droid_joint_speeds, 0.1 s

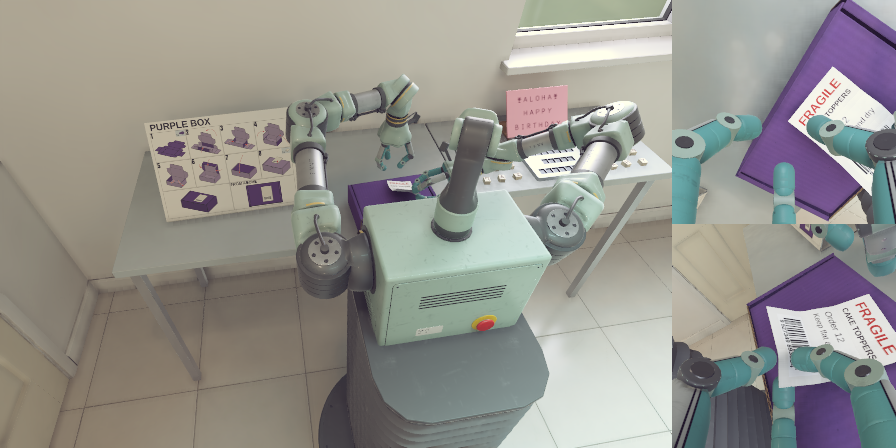R joints 109 51 -140 113 -160 -32 35, 436 -105 920, 4 90 -43, 53 -38 -76, 15, tips 0 -15 147, 13 8 146, -14 8 147. L joints 101 3 -96 76 -116 104 -78, 542 -49 952, 9 1 -100, -45 -89 -5, 40, tips 0 28 147, 24 -14 147, -25 -14 146. Torso joints 305. Base. Camera -428 261 1724, 69 -10 -72, -16 -99 -2

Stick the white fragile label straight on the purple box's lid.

[-0.02, -0.07, 0.00, -0.08, 0.00, -0.15, 0.03, 0.89, 0.000, 0.000, 0.000, 0.000, 0.000, 0.000, 0.000, 0.000, 0.000, -0.30, -0.05, 0.08, 0.10, -0.31, 0.00, 0.18, 0.72, 0.000, 0.000, 0.000, 0.000, 0.000, 0.000, 0.000, 0.000, 0.000, 0.012, 0.000, 0.000, 0.00]
